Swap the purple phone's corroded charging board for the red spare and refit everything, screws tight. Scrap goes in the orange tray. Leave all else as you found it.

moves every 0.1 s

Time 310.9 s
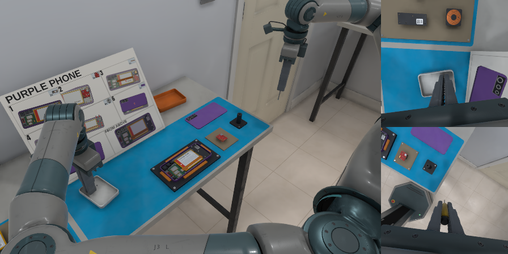C541 R578639461500600500541500591014e659585486 L426672375499600500418499558003e446606292

hold
hold
L501499500500500499510
L501499500500500500509
hold
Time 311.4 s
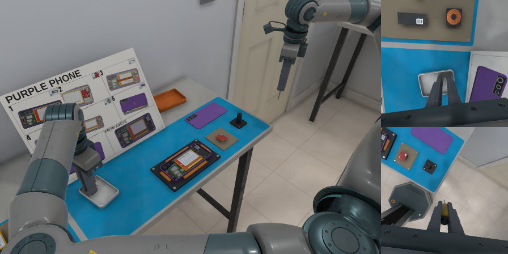C541 R578639461500600500541500591014e659585485 L426672376500600500418500558012e446606292

hold
L500497499
L500495499
L502489500
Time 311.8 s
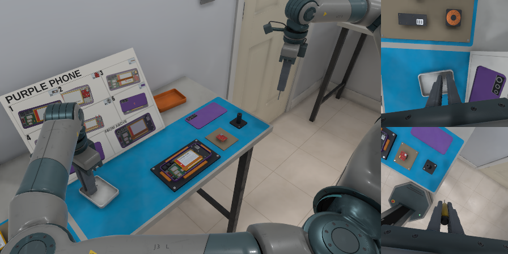C541 R578639461500600500541500591014e659585485 L426671376500600500418500558012e446606292

L504481500
L516479505500501500497
L534482512500503500500
L551489520500504500500
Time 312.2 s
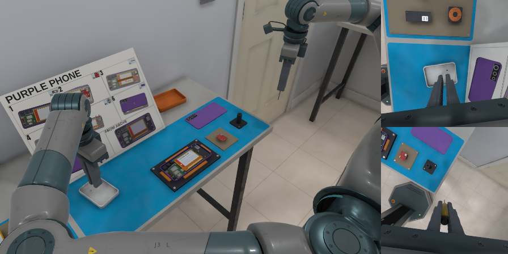C541 R578639461500600500541500591014e659585486 L433665378499600500419499559008e446604293

L561495523499505500500
L565498524499504499500e500495526
L567499524500504499500
L567499524500504499500
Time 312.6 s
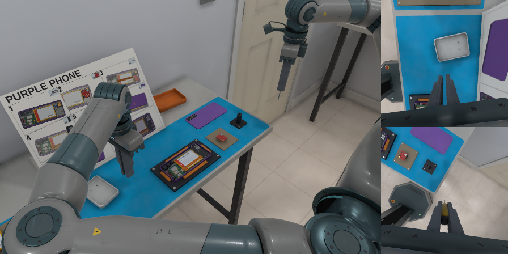C541 R578640461500600500541500591014e659585485 L455665386499600500422500563008e446602301

L567499525500505499500
L566499525500505499500
L566500524500505499500e505497543
L566499524501505499500e508494546
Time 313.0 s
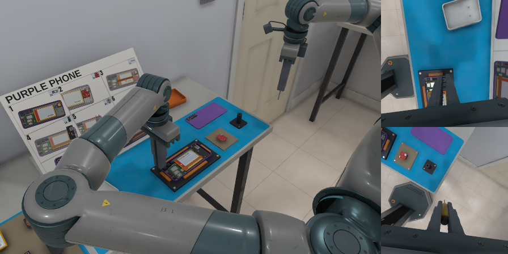C541 R578639461500600500541500591014e658585485 L478665395499600500426500568008e447601314

L566499524501504499500
L565500524500504500500
L564502523500504500500
L556505520
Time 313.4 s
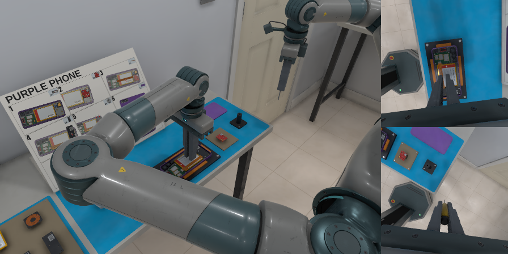C541 R578639461500600500541500591014e658585485 L501665404499600500430500571008e452599332

L544508515500502499500
L528508509
R500499498
hold
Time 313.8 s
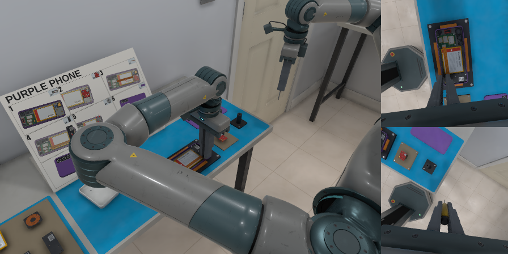C541 R578640461500600500541500591014e658585485 L511668407500600499431500572008e456600343

hold
L500499499
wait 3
L499499498
hold
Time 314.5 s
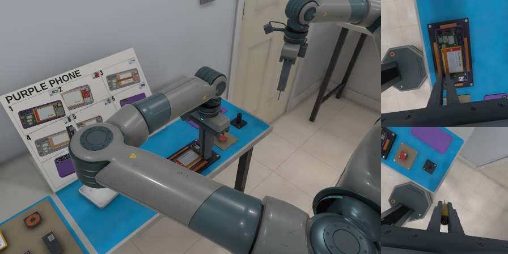C541 R578640461500600500541500591014e659585485 L510668407500600499431500572008e456600343

hold
hold
L500502498
L500504498
L500505498
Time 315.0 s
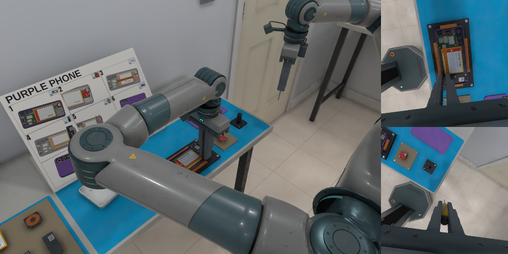C541 R578640461500600500541500591014e659585485 L510668407500600499431500572008e456601342

L500504499
hold
hold
L501500499501500500497
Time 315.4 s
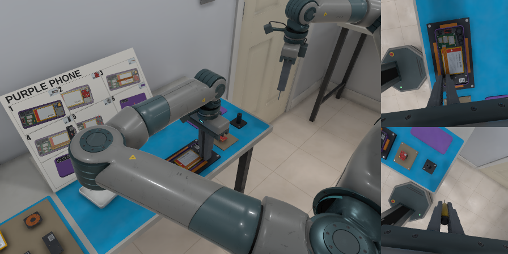C541 R578640461500600500541500591014e659585485 L510669407500600500431500572008e456601342

hold
hold
L500500498
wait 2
L500499498
L500497499
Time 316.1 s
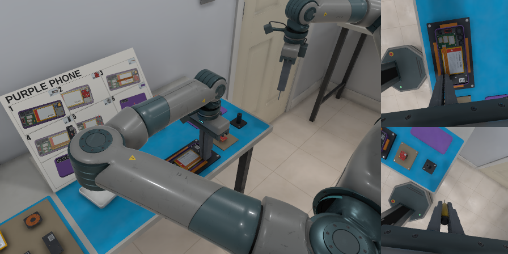C541 R578640461500600500541500591014e659585485 L510669407500600500431500572003e455601342

L500495499
L500494499
hold
hold
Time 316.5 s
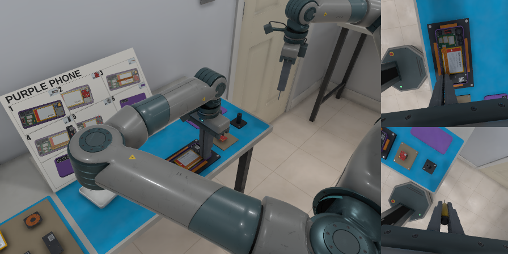C541 R578640461500600500541500591014e659585485 L510668407500600500431500572003e455601342

L500498499
hold
hold
L492495495
L481492491
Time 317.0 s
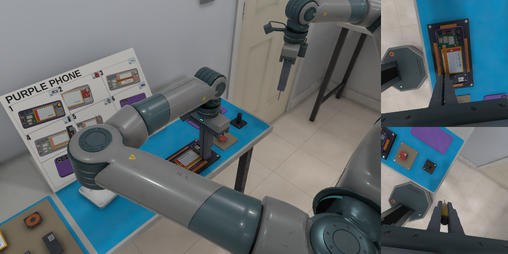C541 R578640461500600500541500591014e659585485 L510667407500600500431500572003e455600341

L464490484500498500500e488495467
L450492478500497500500e486497457
L440495474500495500500e485500449
L436498473500495500500
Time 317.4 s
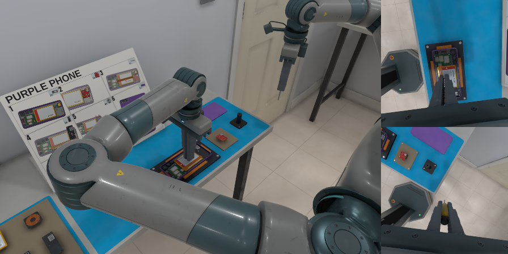C541 R578640461500600500541500591014e659585485 L494665400500600500429500570003e450599328

L435499473500495500500
L435499472500495500500
L435499472499494501500
L435499472499494501500
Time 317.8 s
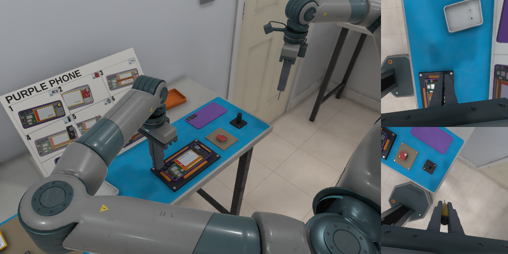C541 R578640461500600500541500591014e659585485 L471665391501600500424500565003e447602310

L435499473500494501500e498503464
L435500473500494501500e499503467
L436501473500495501500e500503472
L440504474500496501500e500505479
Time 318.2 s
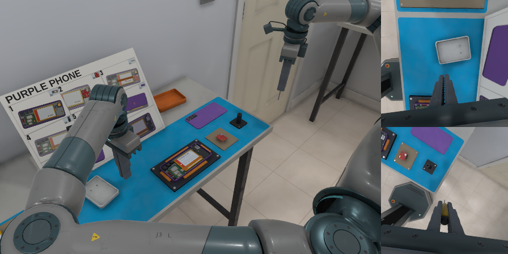C541 R578639461500600500541500591014e659585485 L448665383500600500420500560003e446603298

L452508479500497501500e500507485
L465510485e500505492
L481508492
hold
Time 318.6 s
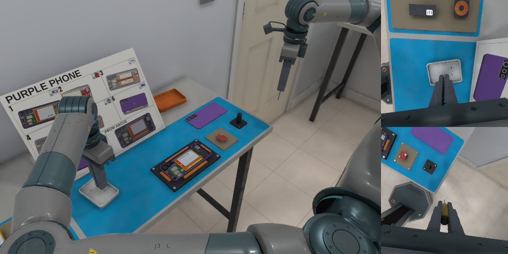C541 R578640461500600500541500591014e659585485 L434668377500600500418500558003e446604293

hold
hold
L501499499
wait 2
L502499500
hold
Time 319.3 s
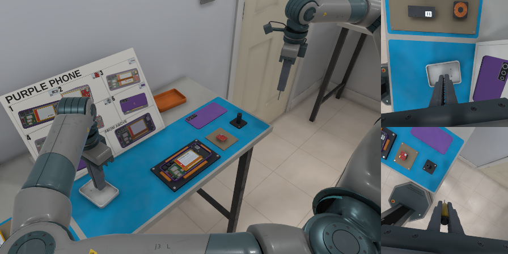C541 R578639461500600500541500591014e659585485 L434668377500600500418500558003e446604292

hold
hold
hold
L501503499
L501507499
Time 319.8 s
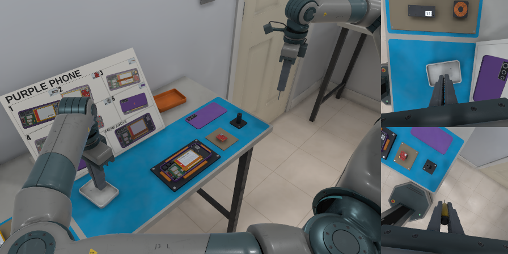C541 R578639461500600500541500591014e659585485 L434669377500600500418500558003e446604292

L500509499
L500508499
L500505499
L501502500
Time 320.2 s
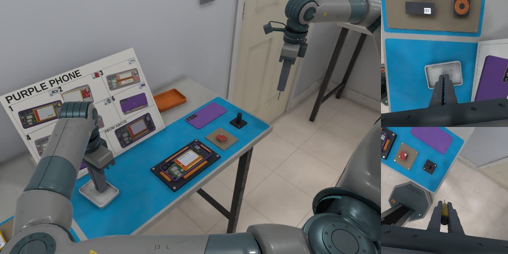C541 R578639461500600500541500591014e659585485 L434672377500600500418500558003e446606292

L501500500
hold
hold
L501500499500500500509
hold
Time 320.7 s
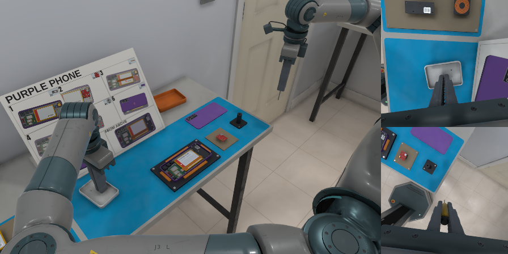C541 R578639461500600500541500591014e659585485 L434672377500600500418500558012e446606292

hold
hold
L500498500
L500495500
L501492500
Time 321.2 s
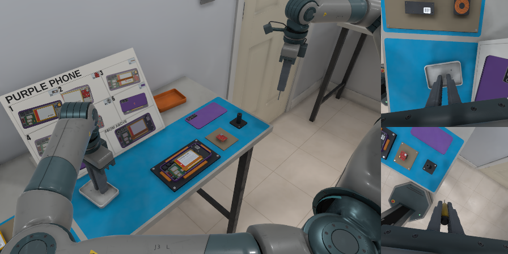C541 R578639461500600500541500591014e659585485 L434672377500600500418500558012e446606292

L503484500
L508479503500501500497
L525480512500502500500
L543487521500504500500
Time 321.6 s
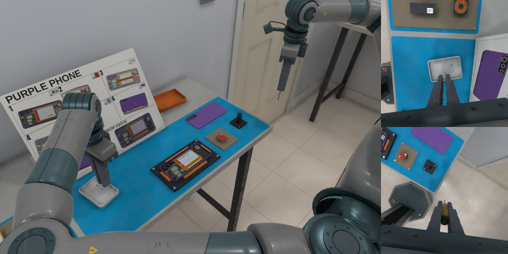C541 R578639461500600500541500591014e659585485 L438666379500600500419500559008e446604294

L557493529500505500500
L562496531500505500500e500496534
L564498532500505499500e501496539
L564499532500505499500e503494543
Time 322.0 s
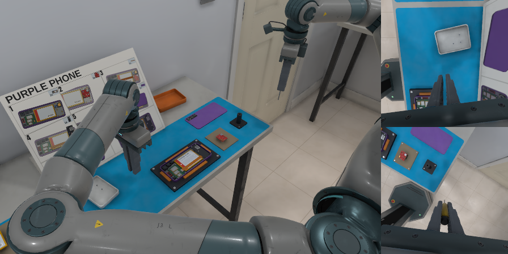C541 R578639461500600500541500591014e659585485 L460665390499600500423500564008e446602304

L565500532500505499500
L565500532500505500500
L565499532500506500500
L564499532501506499500
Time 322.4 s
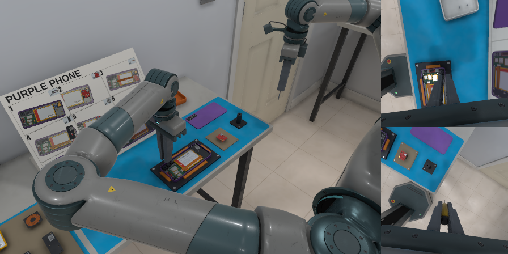C541 R578640461500600500541500591014e659585485 L482665401499600499427500569008e449600321

L563501532501505499500
L560503530501504499500e517497552
L549506524e516499544
L535508517
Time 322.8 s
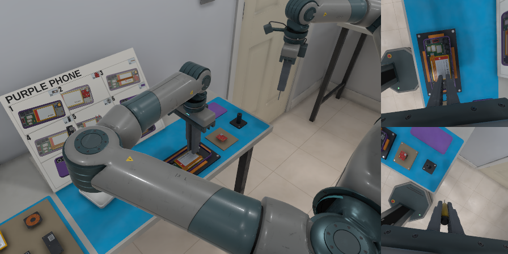C541 R578640461500600500541500591014e659585485 L502666411499600500430500572008e454599339

L519507508
hold
L502500499
hold
